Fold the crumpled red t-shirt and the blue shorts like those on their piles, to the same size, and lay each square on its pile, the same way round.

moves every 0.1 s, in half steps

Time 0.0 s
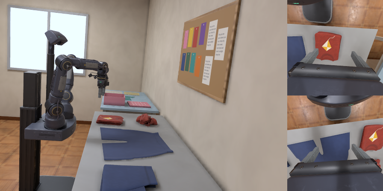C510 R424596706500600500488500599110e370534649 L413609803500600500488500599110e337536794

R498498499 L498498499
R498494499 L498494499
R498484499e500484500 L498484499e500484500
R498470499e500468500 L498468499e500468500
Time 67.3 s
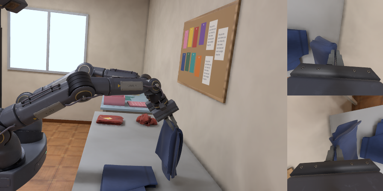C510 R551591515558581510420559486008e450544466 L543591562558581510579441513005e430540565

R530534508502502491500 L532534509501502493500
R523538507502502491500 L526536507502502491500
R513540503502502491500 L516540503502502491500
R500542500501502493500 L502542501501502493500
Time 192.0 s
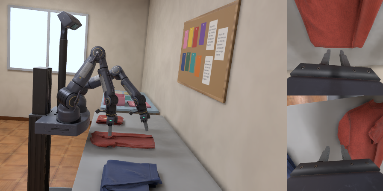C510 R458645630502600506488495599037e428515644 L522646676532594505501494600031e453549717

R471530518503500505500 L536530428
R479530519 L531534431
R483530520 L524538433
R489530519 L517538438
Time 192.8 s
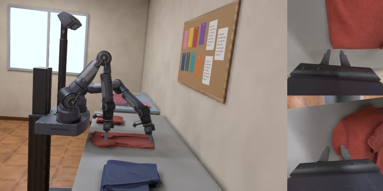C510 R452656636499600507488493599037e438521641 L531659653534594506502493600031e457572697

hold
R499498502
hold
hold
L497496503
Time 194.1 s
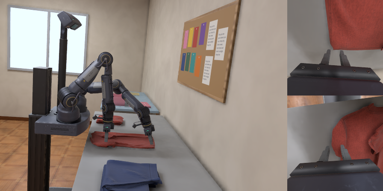C510 R452658637499600507488493599037e441523639 L531661653534594506502493600031e457572695

R500530500 L497522497
R499530502 L497520497
R499530502 L497520497
R499530502 L497522497
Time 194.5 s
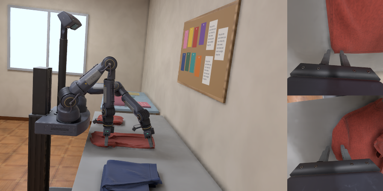C510 R453665637499600507488493599037e449528632 L531665652534594506502492600031e457576694

R499530502 L496520499
R499518502 L496512499
hold
hold
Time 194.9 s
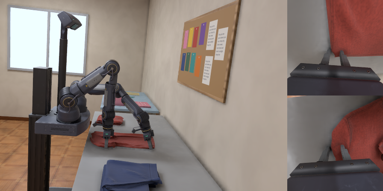C510 R453669637499600507488493599037e454532627 L530669651534594506502492600031e457579693

hold
hold
R497500503498500499494 L499498504498500499495
R498500506498500499488 L499498507498500499490
R496500507 L498498509500500500500
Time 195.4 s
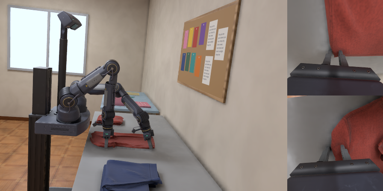C510 R453669638500600507488493599036e454532627 L531669652535594506502493600020e457578694

R498500509500500500482 L498498509500500500492
R496500510 L496498507
R496500507500500500492 L498498509500500500493
R496500507 L499498507500500500493
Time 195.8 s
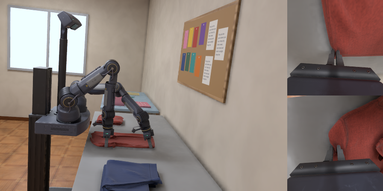C510 R453669639499600507488493599012e453532629 L530669653535594506502493600005e457577695

R496500507500500500494 L499498507500500500495
R498502509500500500494 L498498506
R498502509 L498498506
R498500506
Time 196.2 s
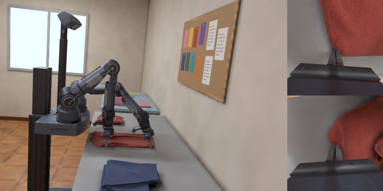C510 R453669641499600507488493599004e453532630 L530669654535594506502493600003e458577696

hold
L499498502
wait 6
R497492503497500500500 L497490503497498500500
R496482505 L499482504496498499500
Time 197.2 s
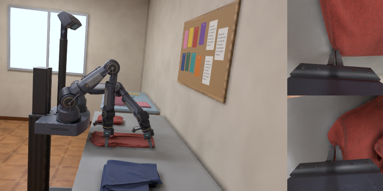C510 R453668641499600507488493599004e452532633 L531668654534594506501493600003e458576697

R496472507496500499500e455476580 L498474509493498499500
R495468509493500499500e440476596 L496470507492496501500
R495462515491500498500e427478603 L498466511492496501500
R495462515491500498500 L497466513490496499500
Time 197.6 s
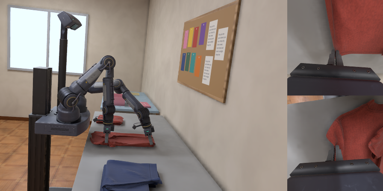C510 R452662643500600502488498599004e441526650 L531662656534594502499499600003e458571701

R497464519491500498500 L497468516489496501500
R494468522492500501500 L497472516489496501500
R493468526492500501500 L499474520490498499500
R492470530493500499500 L497474521489500498500e497470534
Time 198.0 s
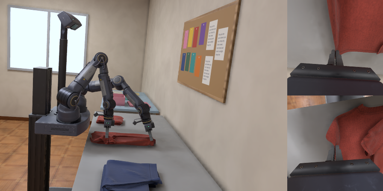C510 R451655647500600496488504599004e424524666 L531656660535594495497506600003e458565708

R492472533491500498500 L496476526490500499500e495472536
R493476536491500498500 L495478527489500501500
R492480540493500499500 L495482530489500501500
R493484542493500499500 L495486530490500499500
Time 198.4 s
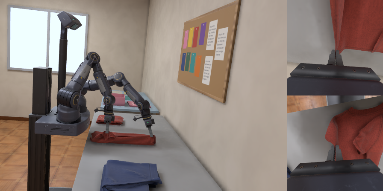C510 R450650655501600491489509599004e409526676 L530652665535593487497514599003e457559717

R493492539493500499500 L495492527490500499500
R494498540493500499500e453530539 L494498529490500499500
R493506542493498499500 L495504530490500499500
R493510542493500499500 L495508530489500501500
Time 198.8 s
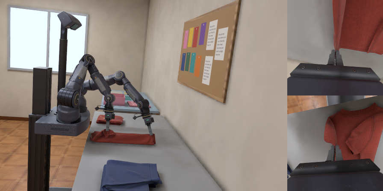C510 R449649663502599485488515598004e398532684 L529652672535592481497521598003e457558726

R493514539493500499500 L494512529489500501500
R493518539493500499500 L495516527489500498500
R494520534493500499500 L495518524489500498500
R494520529491500498500 L496520520489500498500
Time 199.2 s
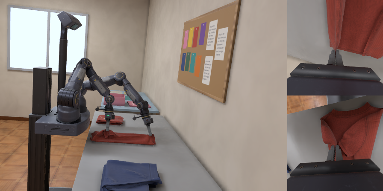C510 R448653672502598479489521597004e393539691 L529655678535590473497530595003e456560735

R496526523491500498500 L496524517489500501500
R494530522490500499500 L497528516487500499500
R496532517492500501500 L498530511487500499500
R497532513493500499500e493544523 L496530507490500499500
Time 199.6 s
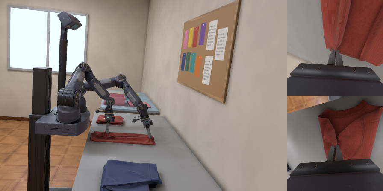C510 R447659677503596472489528595004e390548696 L528661681535587465497538592003e457567743

R498528509496500499500 L498524506493500499500
R499522504496500499500 L497518503493500499500
R499512502 L499510502
hold
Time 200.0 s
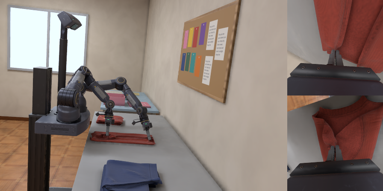C510 R447664678503595469489531594004e389554699 L528665682536585461497542591003e457572746

L498498499
hold
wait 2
L498498496
R498498496 L498498493
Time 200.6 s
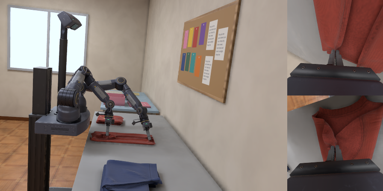C510 R447664678504595469489531594004e389553699 L528665682536585461497542591003e457572746

hold
hold
hold
R500502497 L498500506
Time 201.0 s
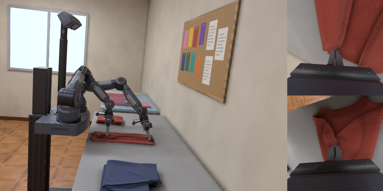C510 R447664678504595469489531594004e389553699 L528665682536585461497542591003e457572746

R498504496 L497500513
R498504496 L497500519
R497504495 L497500516
L498500509
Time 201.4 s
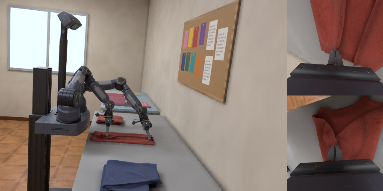C510 R447665677504595469489531594004e389554699 L528666685536585461497542591003e456572748

R498502496
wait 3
R498498499500500500506 L498500499500500500510
L497498500500500500507
R499496502500500500514 L497496500500500500515
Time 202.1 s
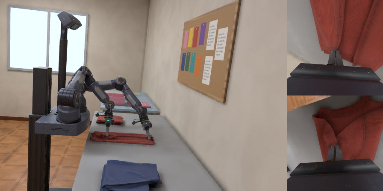C510 R447665677503595469489531594004e390554699 L528666686536585461497542591006e456572749

L499494502e500494497
R499496502500500500517 L499494502500500500514
R499496502 L497492500
L497494500
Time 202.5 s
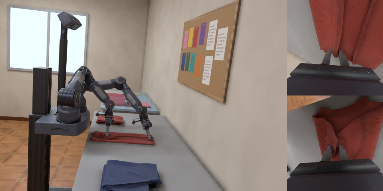C510 R447664678503595469489531594026e389554699 L528665686536585461497542591027e456571749

R499498502
R497498500501500498500 L499496502
R497488500506500500500 L497488503
R499476502513500501504 L496478507500500500503
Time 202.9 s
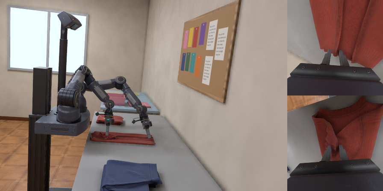C510 R447663678503596471489529595026e389552698 L528663687536585461497542590027e455570750

R499466504519500503500 L497470513
R499462504521500503500 L496464520
R497464503520500501500e518448468 L492460528506506502500
R497470500514500502500 L487458531512512505500
